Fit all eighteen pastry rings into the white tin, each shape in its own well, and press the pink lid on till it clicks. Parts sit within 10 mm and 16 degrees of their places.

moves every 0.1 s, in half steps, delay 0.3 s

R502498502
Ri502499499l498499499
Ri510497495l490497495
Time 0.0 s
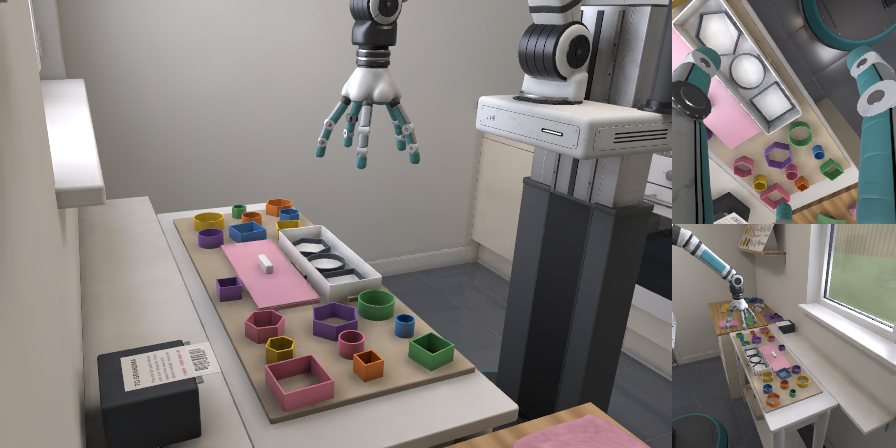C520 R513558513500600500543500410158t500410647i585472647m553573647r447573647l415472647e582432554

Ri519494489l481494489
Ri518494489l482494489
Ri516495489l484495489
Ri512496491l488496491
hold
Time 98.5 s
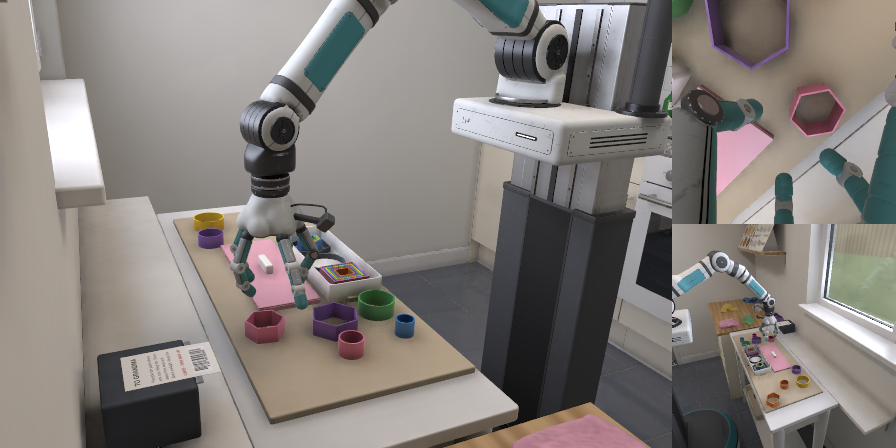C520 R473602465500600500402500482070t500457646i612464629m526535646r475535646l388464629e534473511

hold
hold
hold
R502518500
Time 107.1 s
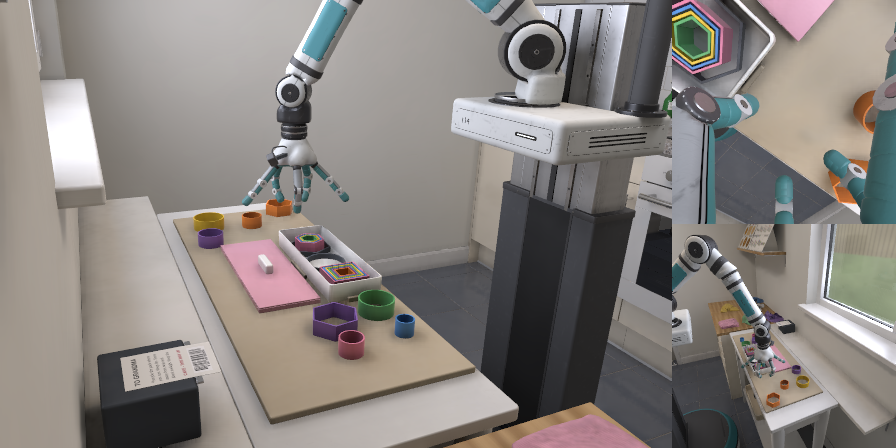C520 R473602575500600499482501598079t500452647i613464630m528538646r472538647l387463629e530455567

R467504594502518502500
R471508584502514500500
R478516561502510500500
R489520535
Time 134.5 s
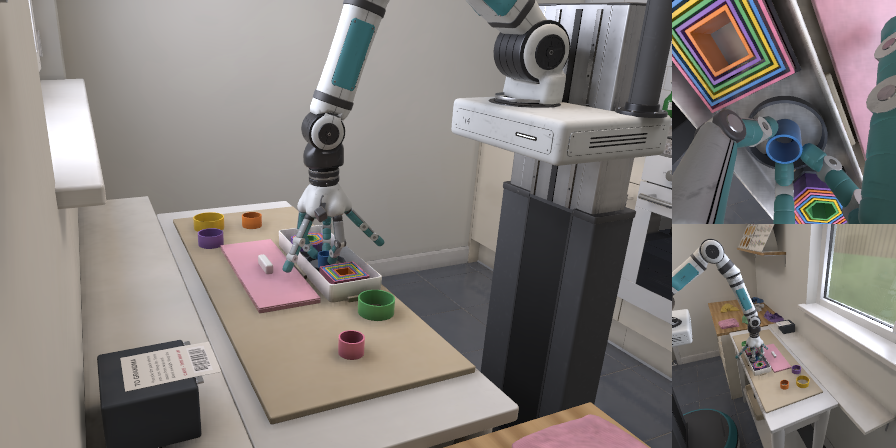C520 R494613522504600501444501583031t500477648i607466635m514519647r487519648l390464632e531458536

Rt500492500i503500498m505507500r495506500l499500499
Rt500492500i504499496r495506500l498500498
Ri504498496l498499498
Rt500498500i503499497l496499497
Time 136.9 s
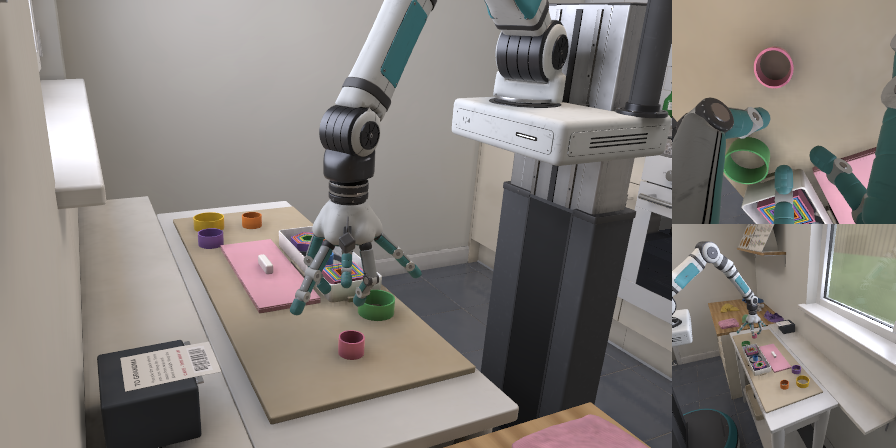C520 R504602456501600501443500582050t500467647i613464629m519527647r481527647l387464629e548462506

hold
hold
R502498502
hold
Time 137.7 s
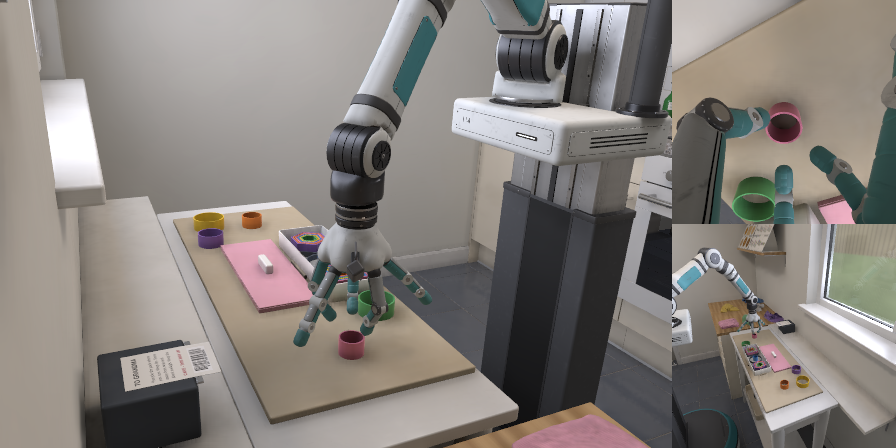C520 R506606443500600500443500582050t500467647i613464629m519527647r481527647l387464629e549469499

R502526502
hold
hold
hold
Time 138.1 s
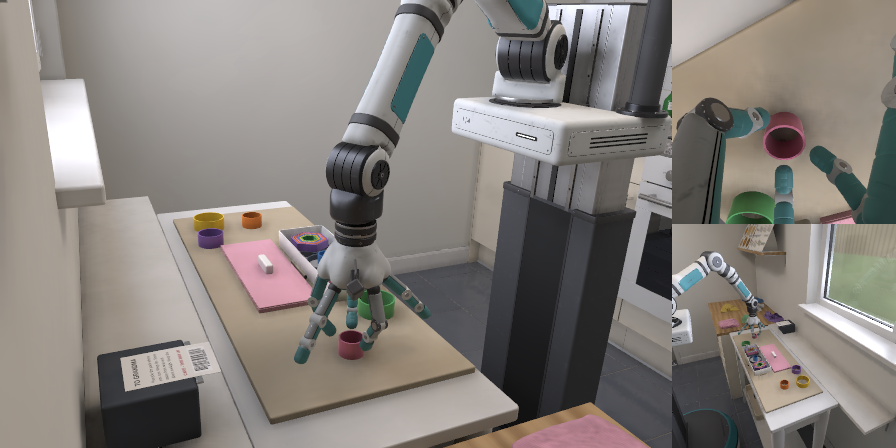C520 R506612443500600500442500581050t500467647i613464629m519527647r481527647l387464629e547474497

R500498502
Rt500502500m499498500r502498500
Rt500506500m497496500r503495500
Rm497496500r503495500
Rt500506500m497496500r504495500
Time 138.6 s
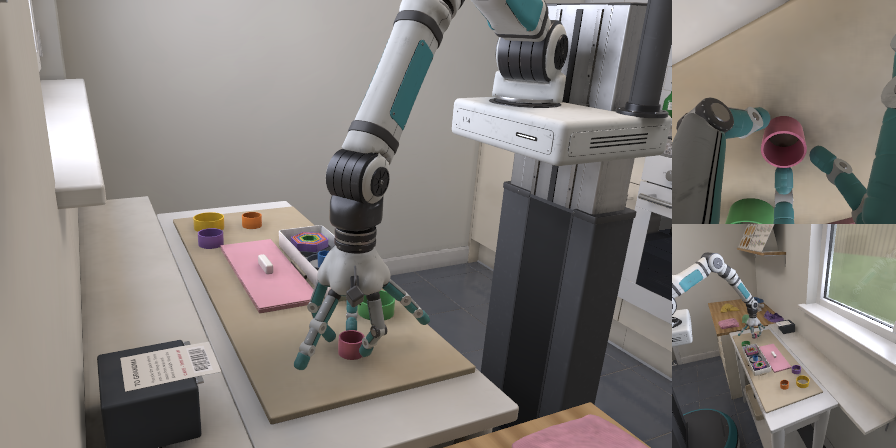C520 R506615443500600500442500581050t500467647i613464629m519527647r481526647l387464629e547475496

Rt500506500m497496500r504495500
R502498502t500501500m497496500r501499500
Rt500502499m499499500r502498499
Rt500504498i498500502m499498499r503496498l502500502
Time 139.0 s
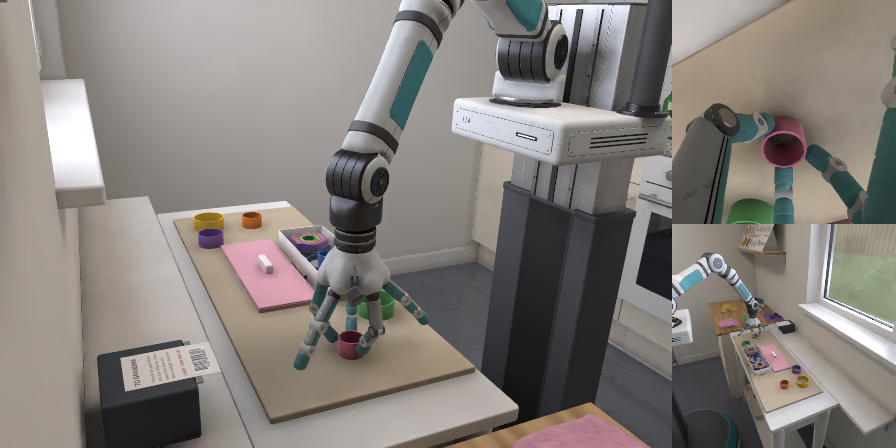C520 R506615443500600500442500581040t500472647i613464629m517523647r484522647l387464629e547475496

R502494502i497501503l504501504
R502470502i496501504l505501504
R499442506r502497499l502501502
R496422526
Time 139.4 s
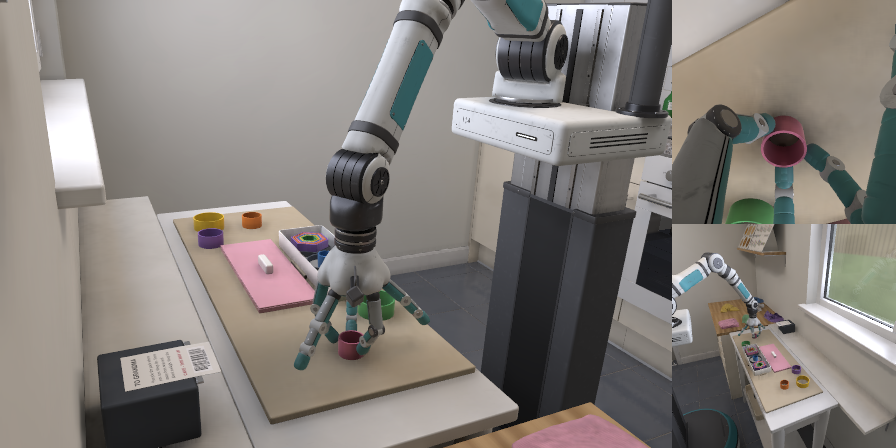C520 R506615443500600500442500581037t500473647i612464629m516522647r485522648l387463629e547475496

R494422550i500500499l502501501
R490448579i500500499r502496498l501500501
R484480603500502498500m498499499l502500501
R481496610
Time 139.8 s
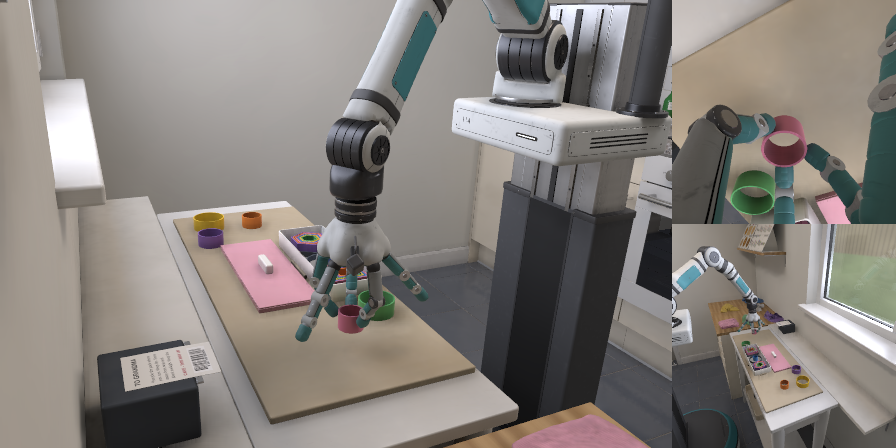C520 R506602446500600500442500581037t500474647i609465633m516521647r485522648l390464632e549467500

R482498613
R484498613
R484498613502502500500
R482498613
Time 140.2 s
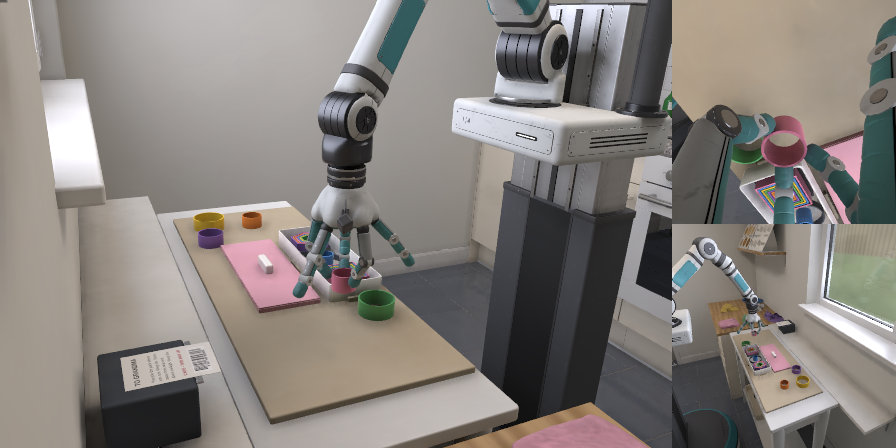C520 R502598468501600499442501582037t500474647i605466636m516522647r485521647l393465634e548456512

R482498613
R482500613
R483500611500502502500
R483502607
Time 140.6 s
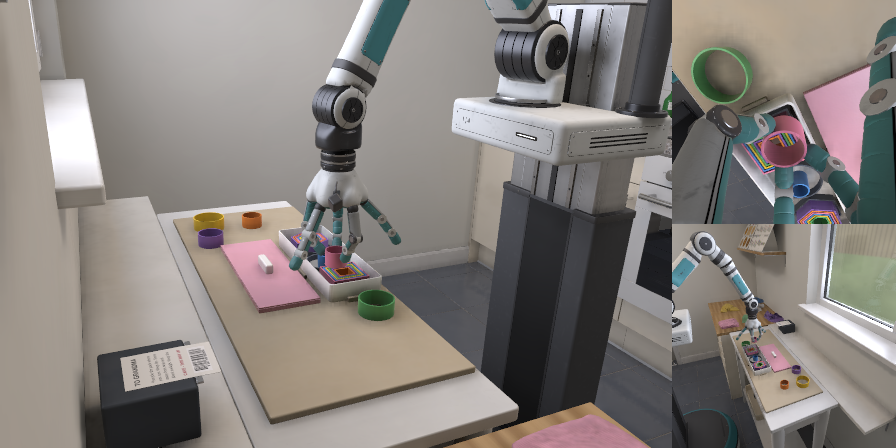C520 R499598492500600500443501582037t500474647i605466636m516522647r485521647l393465634e545451523

R485508597
R489520569
R496528540
R500518516
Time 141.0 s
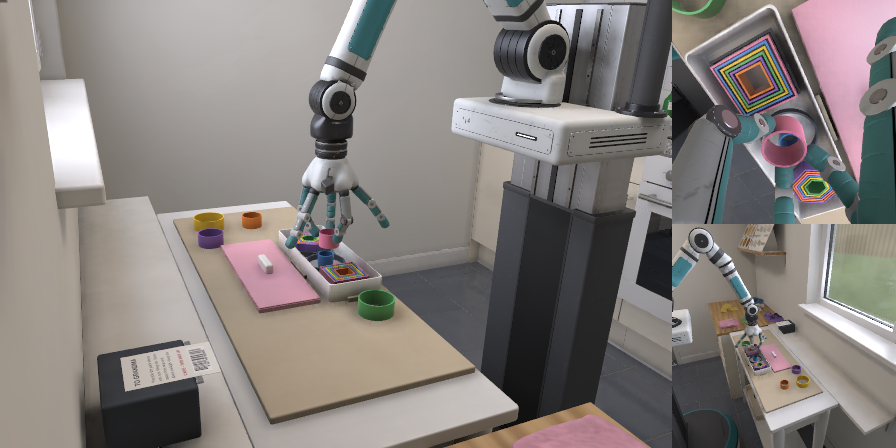C520 R495598515500600499444501583037t500474647i605466636m516522647r485521647l393465634e542447535

R501506504502500500500
hold
hold
R498504500
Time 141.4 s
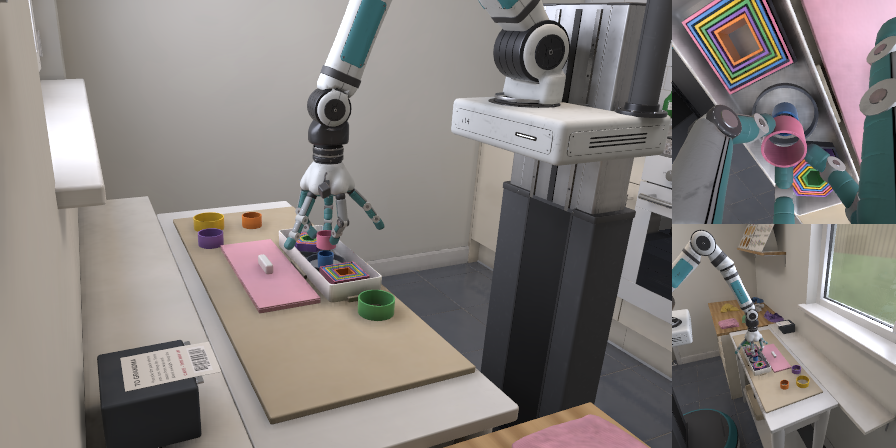C520 R494603523500600499444500583037t500474647i605466636m516522647r485521647l393465634e538450539

R498512500
R500514500
R500512500
R500514502
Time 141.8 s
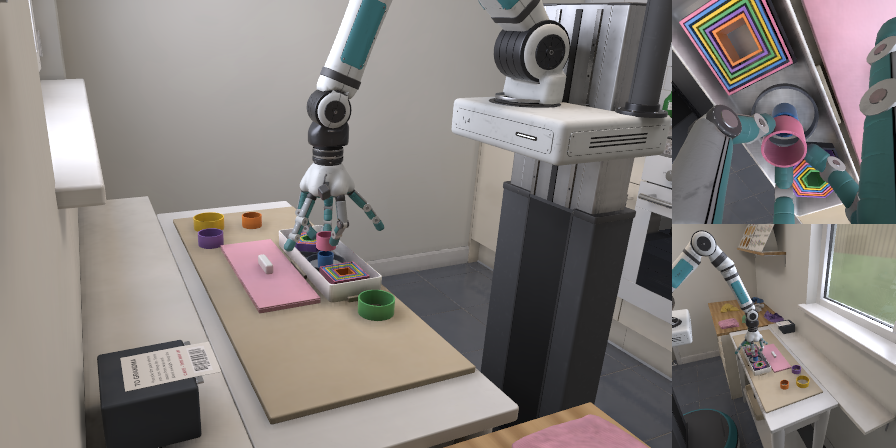C520 R494604523500600500444500583037t500474647i605466636m516522647r485521647l393465634e538450539

R500516502
R502516502
R502518502t500503499m499498499r501497499l500501501
R502518502
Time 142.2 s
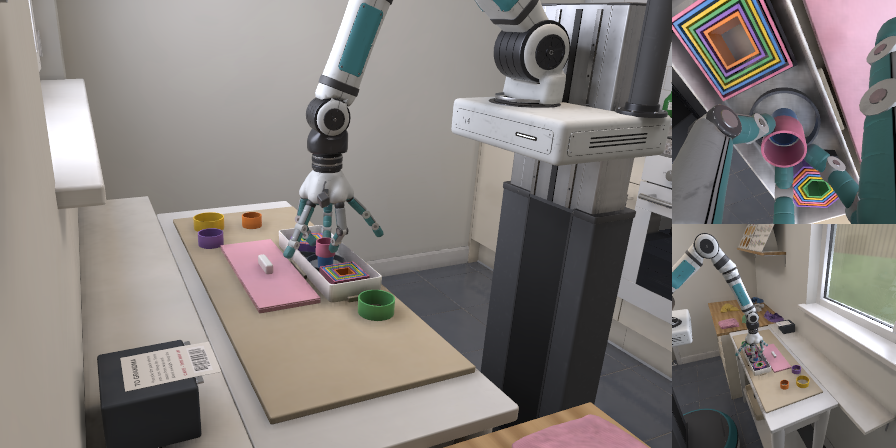C520 R494607522500600500444500583037t500474647i605466636m516522647r485521647l393465634e536452538

R502518502
R502516502l499499499
R500510500
hold
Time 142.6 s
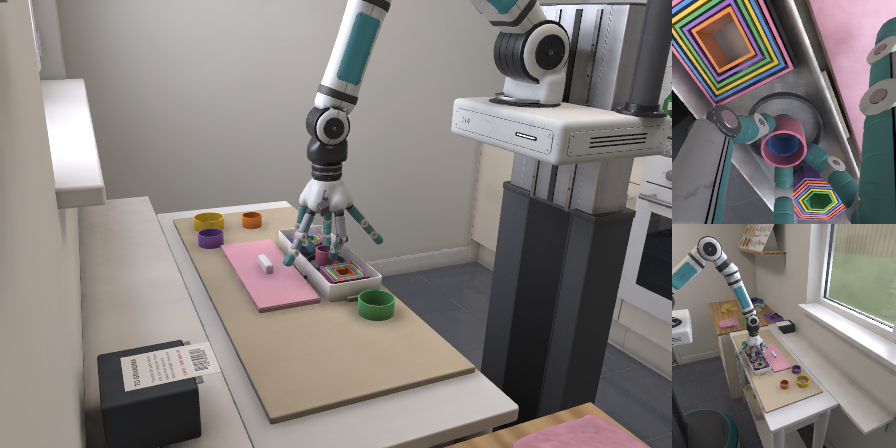C520 R494611522500600500444500583037t500473647i605466636m516521647r484521647l392465634e533455537

R502500502
hold
hold
Rt500503499i504499497r501498499
